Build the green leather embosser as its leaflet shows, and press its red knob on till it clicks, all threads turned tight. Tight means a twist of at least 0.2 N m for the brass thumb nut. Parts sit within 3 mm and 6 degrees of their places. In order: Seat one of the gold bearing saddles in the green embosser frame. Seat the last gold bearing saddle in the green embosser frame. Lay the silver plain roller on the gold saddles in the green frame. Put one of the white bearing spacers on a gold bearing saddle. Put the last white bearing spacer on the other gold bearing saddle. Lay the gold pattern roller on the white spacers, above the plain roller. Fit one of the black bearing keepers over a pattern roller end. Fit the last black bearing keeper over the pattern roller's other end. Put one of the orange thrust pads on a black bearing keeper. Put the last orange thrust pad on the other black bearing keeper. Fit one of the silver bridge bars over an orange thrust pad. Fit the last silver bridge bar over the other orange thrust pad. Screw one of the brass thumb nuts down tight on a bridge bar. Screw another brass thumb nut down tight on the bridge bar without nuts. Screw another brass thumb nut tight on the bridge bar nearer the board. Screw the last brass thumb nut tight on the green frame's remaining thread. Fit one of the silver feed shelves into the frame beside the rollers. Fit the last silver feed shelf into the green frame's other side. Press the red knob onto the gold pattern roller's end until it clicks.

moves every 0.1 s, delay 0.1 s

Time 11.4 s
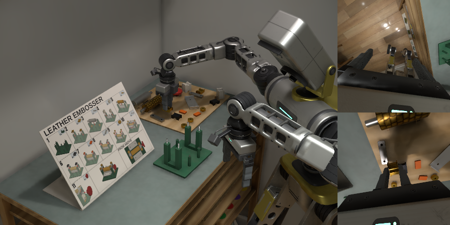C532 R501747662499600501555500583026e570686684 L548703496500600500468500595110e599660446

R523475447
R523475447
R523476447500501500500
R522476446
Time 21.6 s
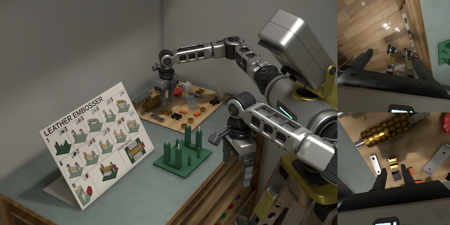C532 R498751679500600500564500576039e569687684 L548703496500600500468500595110e599660446

hold
R500512500
R500523499
R500523499
R500517500500501501500
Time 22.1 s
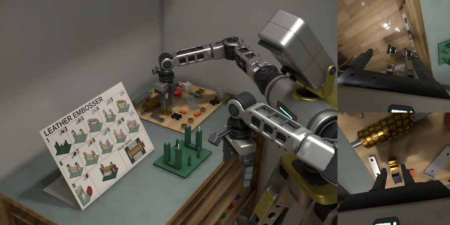C532 R498757679501600500564500577039e568688683 L548703496500600500468500595110e599660446

R500511500
R500507500
hold
R500501500500499500461
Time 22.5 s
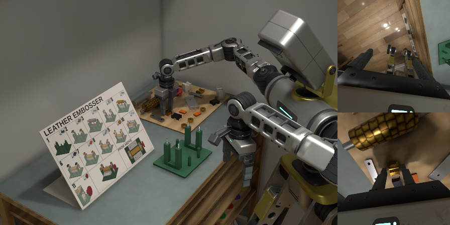C532 R498762679500600500565500576039e568688683 L548703496500600500468500595110e599660446

hold
R500500500500500500500
hold
R500499500
R501492499
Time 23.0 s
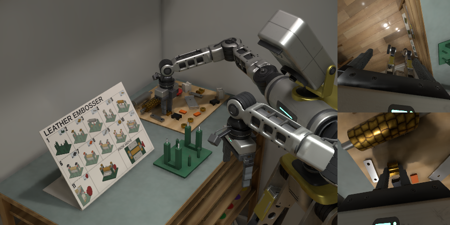C532 R498762679500600500565500576026e568688683 L548703496500600500468500595110e599660446

R502483494
R507476480
R513472465500499500500
R517472454500498500500
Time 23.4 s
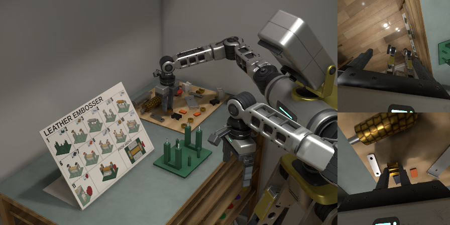C532 R500754673499600500564500576026e571686684 L548703496500600500468500595110e599660446

R519473450500498499500
R520474448500498499500
R520475447499498500500
R520475447499498500500
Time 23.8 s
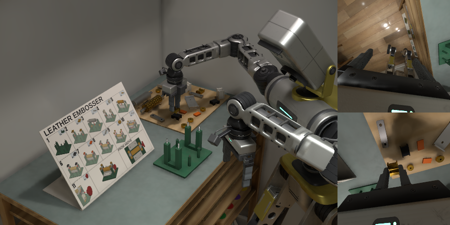C532 R509742651499600501562500579026e572685685 L548703496500600500468500595110e599660446

R520475447499497499500
R520475447
R520476447500498499500
R519482449
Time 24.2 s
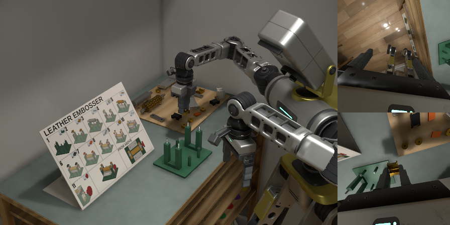C532 R518731628500600500559500580026e562689681 L548703496500600500468500595110e599660446

R517489454500498500500e464509482
R512499467
R507507481
R503510492
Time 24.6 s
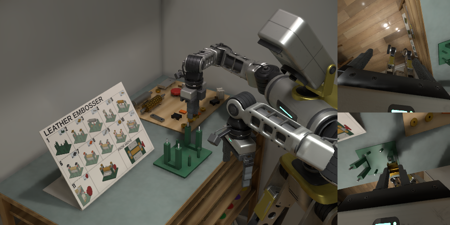C532 R524728611499600501558500582026e551693675 L548703496500600500468500595110e599659446

R501508498
R500504500
hold
hold
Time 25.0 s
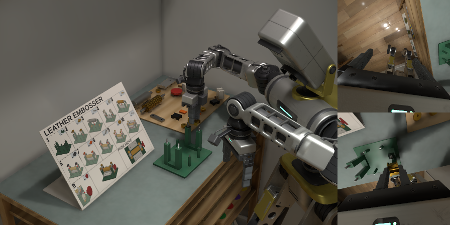C532 R525731610500600500558500582026e551693675 L548703496500600500468500595110e599659446

R499508500
R499515499
R500515499
R500512500
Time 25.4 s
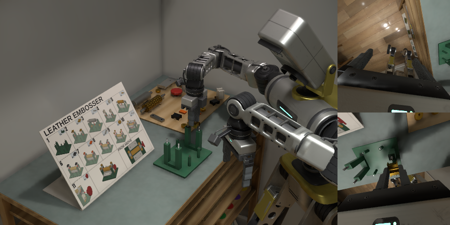C532 R525735610500600501558500582026e552694675 L548703496500600500468500595110e599659446

R500511501
R500512500
R501518499
R501524499
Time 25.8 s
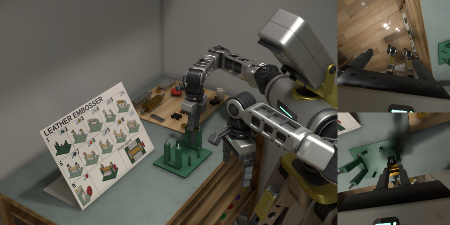C532 R524741610499600501558500582026e553695676 L548703496500600500468500595110e599659446

R501527499
R501526499499499499500
R501522499
R501516499
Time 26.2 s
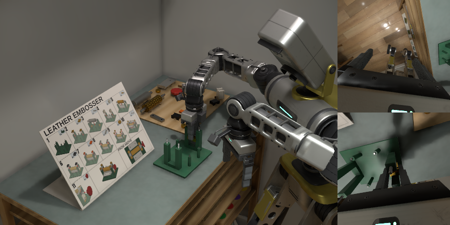C532 R524752610500600500557500582026e553697676 L548703496500600500468500595110e599659446

R501510499500500500500
R501506499
R501503499
hold
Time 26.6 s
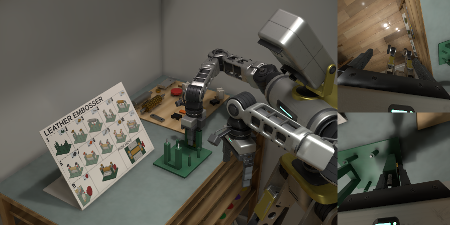C532 R524756610500600500557500582026e553698676 L548703496500600500468500595110e599659446

hold
R501503499500500500510
hold
hold
hold
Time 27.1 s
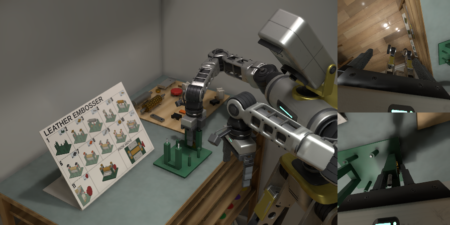C532 R524756610500600500557500582036e553697676 L548703496500600500468500595110e599659446

R501498500
R501489500
R499477500
R499468500500500500500
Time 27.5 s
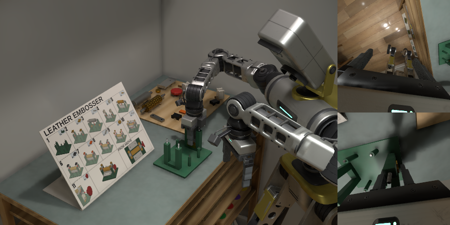C532 R525753610500600500557500582036e553697676 L548703496500600500468500595110e599659446

R500458502
R501447505500501500500
R503455520500506500500
R505479545500513499500
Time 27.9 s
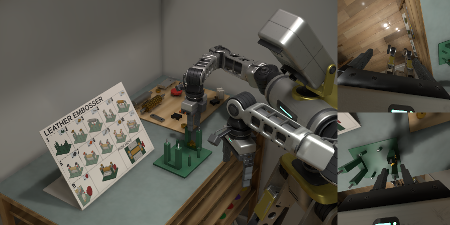C532 R525733612499600500558501581036e555692678 L548703496500600500468500595110e599659446

R508499563500518499500e567474528
R509507568500522500500e571476519
R508509567500526500500e565480510
R508510567501528500500
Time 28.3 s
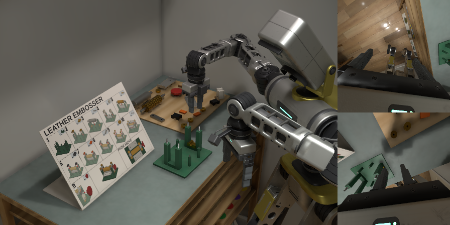C532 R528732638500600499580500560036e585681687 L548703496500600500468500595110e599660446

R509510567501529500500
R509510567501530500500
R508510567500531500500e528493496
R508510566500532500500e519498497
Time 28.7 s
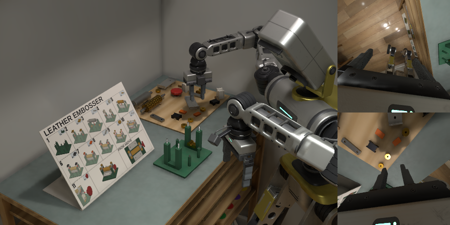C532 R531737668500600500598500519036e602675686 L548703496500600500468500595110e599660446

R508509566501531500500
R508509567501529500500
R508510567501527500500
R508511566501525500500
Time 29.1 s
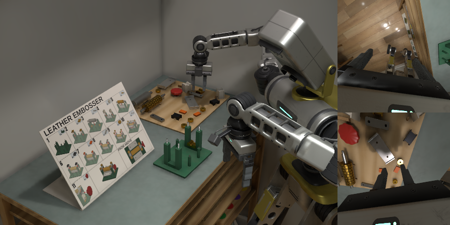C532 R535741698500600499596500473036e605675685 L548703496500600500468500595110e599660446

R507511562501522500500
R506512557501517500500
R504513544501511500500
R501514526501505500500
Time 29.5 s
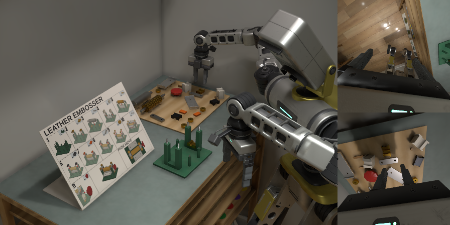C532 R539746724500600500584500446036e598678687 L548703496500600500468500595110e599660446

R499513512
R498510504500500500500
R498506500
R499502499
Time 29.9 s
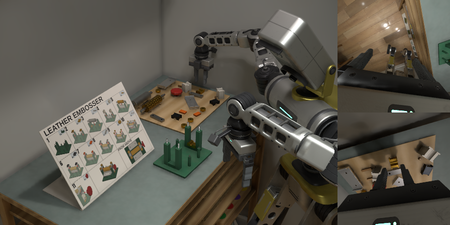C532 R539751729500600500582500443036e595680687 L548703496500600500468500595110e599660446

hold
hold
hold
hold
R500512500
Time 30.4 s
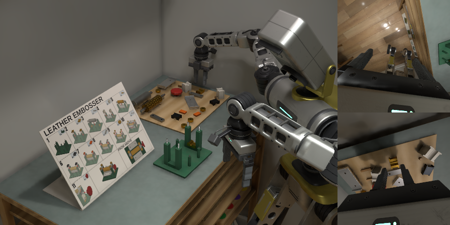C532 R538751729500600500582500443036e595680687 L548703496500600500468500595110e599660446

R501522500500501500500
R500522500e498508500
R500516500
R500511500
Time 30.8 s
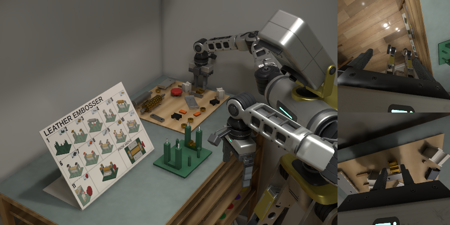C532 R539760729500600500582500443036e593683687 L548703496500600500468500595110e599660446

R500507500
hold
R500501499500500500463
R500500499
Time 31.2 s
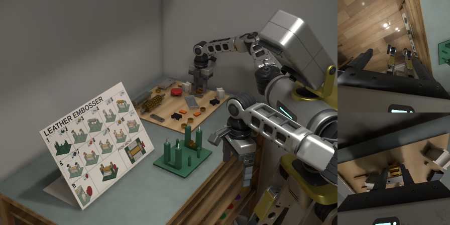C532 R539762729500600500582500443032e593683687 L548703496500600500468500595110e599660446

hold
hold
R500498500
R500491500
R500481498501499500500
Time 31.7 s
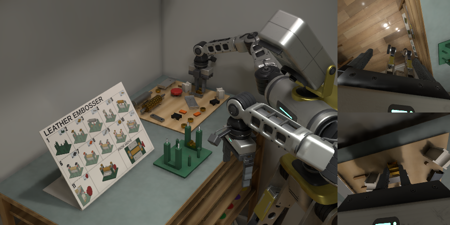C532 R539761729500600500582500443026e593683687 L548703496500600500468500595110e599660446

R498471489500497500500
R495465477500494500500
R490470462500490500500
R487478449500487500500
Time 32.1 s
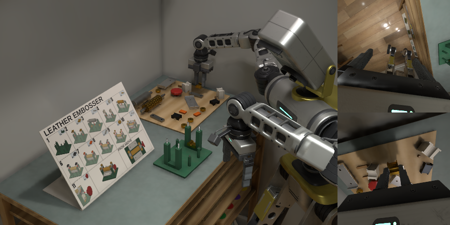C532 R537748722500600501586501448026e599678686 L548703496500600500468500595110e599660446

R486485443499486500500
R486489441499484500500e505498499
R486491441499482500500e497503501
R485491441499481500500
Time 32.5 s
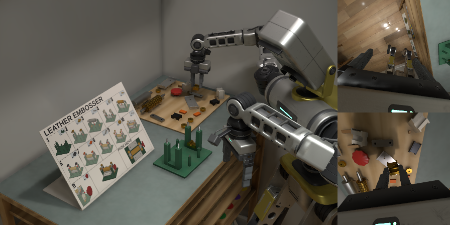C532 R531742697500600501595501470026e602676686 L548703496500600500468500595110e599660446

R485491441499481500500
R485491441499480499500
R486491441499479499500
R486491441499478500500
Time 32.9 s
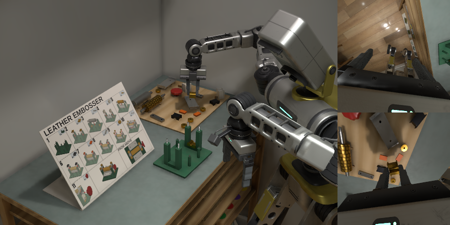C532 R525738671500600500600500499026e594677687 L548703496500600500468500595110e599660446

R486490442500479500500
R485490442500479500500
R485491441499479500500
R486491441499479500500
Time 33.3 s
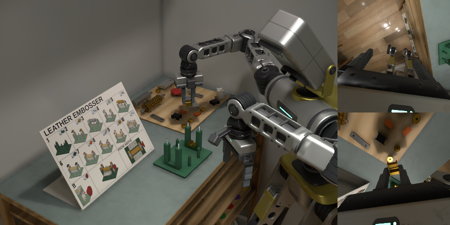C532 R519733645500600501595500532026e575683685 L548703496500600500468500595110e599660446

R486490442500479500500
R485490442500480500500
R485491442499482500500e443517468
R486491441499483500500e446512461
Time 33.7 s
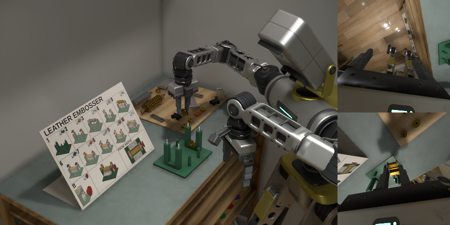C532 R513729619500600500581500559026e550693674 L548703496500600500468500595110e599660446

R486490441500484500500e450504457
R486492442500485500500e458493458
R487498446499488501500e467486461
R489504453499491501500e475490465
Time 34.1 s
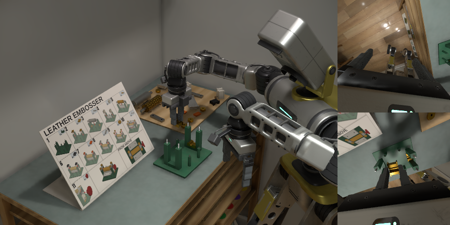C532 R507726594500600501564499576026e531691655 L548703496500600500468500595110e599660446

R492509468499494500500e484499474
R496513483499497500500e493502488
R498512494e499504498
R499508499500500500500
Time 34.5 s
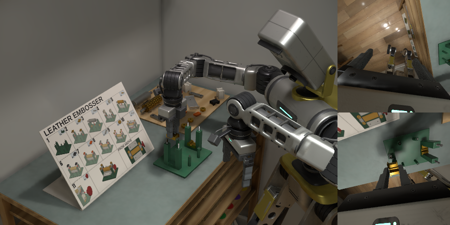C532 R504730582500600500558500581026e527692648 L548703496500600500468500595110e599660446

hold
hold
hold
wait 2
R501506500500499500500
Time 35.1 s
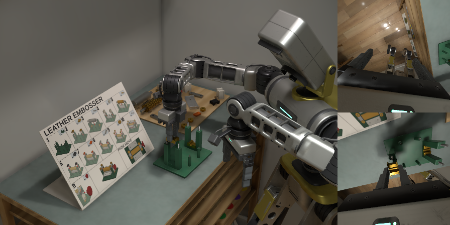C532 R504731581500600500558500581026e527692648 L548703496500600500468500595110e599660446

R502512500
R501513500
R500511500
R500511500
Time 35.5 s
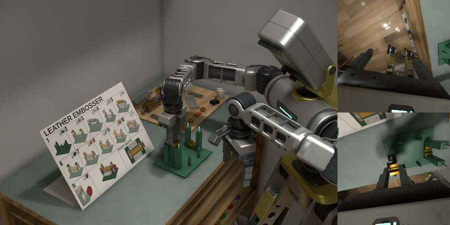C532 R504736581500600500558500582026e527694649 L548703496500600500468500595110e599660446

R501513500
R500518500
R500524500
R501527500
